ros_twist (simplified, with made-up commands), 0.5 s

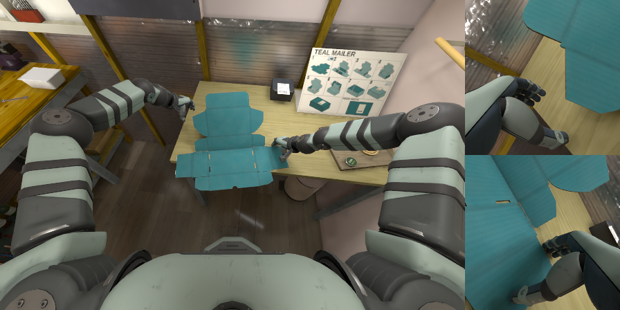R 544 -211 874, -2 0 -100, 93 37 -2, 81, tips 16 -5 104, 16 87 105, 2 88 106, -10 88 102. L 680 201 979, 3 -3 -100, -92 40 -4, 63, tips 12 -2 104, 18 -77 105, 3 -78 105, -10 -78 102. Base. Head 0 58. Camera 124 1 1523, 53 0 -85, 0 -100 0

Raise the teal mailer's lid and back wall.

right_twist: {linear: {x: -0.037, y: 0.013, z: 0.001}, angular: {x: 0.02, y: -0.05, z: 0.44}}
right_gripper: {position: 0.080}
right_thumb: {thumb_x: -0.008, thumb_y: -0.009, thumb_z: 0.001}
right_index: {index_x: 0.002, index_y: 0.002, index_z: 0.000}
right_middle: {middle_x: 0.004, middle_y: 0.002, middle_z: -0.004}
right_ring: {ring_x: 0.000, ring_y: 0.000, ring_z: 0.000}
left_twist: {linear: {x: -0.089, y: -0.055, z: 0.008}, angular: {x: 0.00, y: 0.00, z: 0.16}}
left_gripper: {position: 0.063}
left_thumb: {thumb_x: 0.000, thumb_y: 0.000, thumb_z: 0.000}
left_index: {index_x: 0.000, index_y: 0.000, index_z: 0.000}
left_middle: {middle_x: 0.000, middle_y: 0.000, middle_z: 0.000}
left_ring: {ring_x: 0.000, ring_y: 0.000, ring_z: 0.000}
cmd_vel: {linear: {x: 0.001, y: 0.000}, angular: {z: -0.001}}
head: {pan: 0.00, tilt: 0.00}
